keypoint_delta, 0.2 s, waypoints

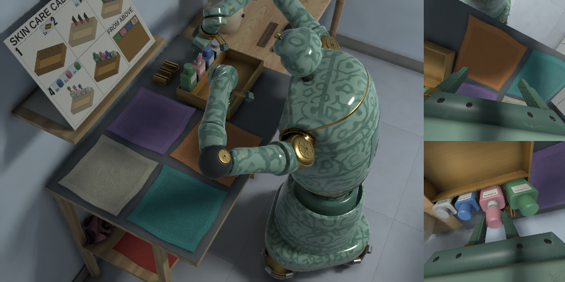R -43 1318 1429, -30 94 16, -49 -1 -87, 33. L 41 1294 1070, 0 100 0, -31 0 -95, 110. Base. Camera 1481, 1 79 61, 100 -1 0

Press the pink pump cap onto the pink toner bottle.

R500506499494500492504500509 L500500500 B500500500
